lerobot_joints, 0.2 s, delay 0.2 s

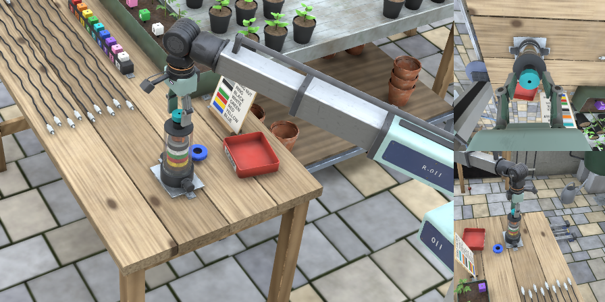R joints 54 100 177 177 0 -101 121, 518 -649 224, 0 0 -100, 8 -100 0, 49. Torso joints 615. Base. Camera 1253 625 1421, -43 -61 -67, -85 52 7
{"j1.pos": 54.2, "j2.pos": 100.4, "j3.pos": 177.2, "j4.pos": 177.2, "j5.pos": -0.1, "j6.pos": -100.6, "j7.pos": 121.5, "grip.pos": 51, "t1.pos": 614.6, "forward.pos": 0.0, "left.pos": 0.0, "turn_left.pos": 0.0}

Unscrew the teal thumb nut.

{"j1.pos": 54.1, "j2.pos": 100.4, "j3.pos": 176.6, "j4.pos": 176.6, "j5.pos": -0.2, "j6.pos": -100.3, "j7.pos": 144.0, "grip.pos": 10, "t1.pos": 614.6, "forward.pos": 0.0, "left.pos": 0.0, "turn_left.pos": 0.0}
